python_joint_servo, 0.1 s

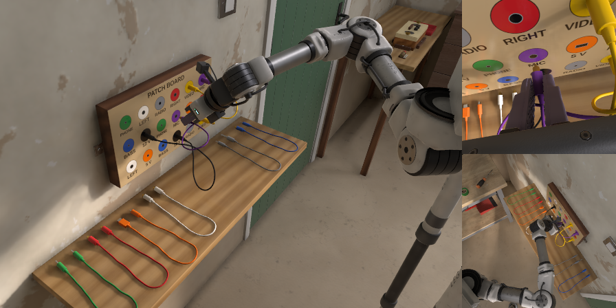R joints 61 106 -91 119 -120 70 -99, 812 -43 1058, 67 -16 -73, -23 -97 0, 12. Torso joints 687. Base. Camera 417 737 1608, 26 -75 -61, -93 -36 5
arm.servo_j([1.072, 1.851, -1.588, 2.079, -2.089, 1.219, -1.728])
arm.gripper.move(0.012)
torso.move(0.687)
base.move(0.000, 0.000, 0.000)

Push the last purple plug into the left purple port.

arm.servo_j([1.068, 1.850, -1.590, 2.070, -2.089, 1.217, -1.732])
arm.gripper.move(0.000)
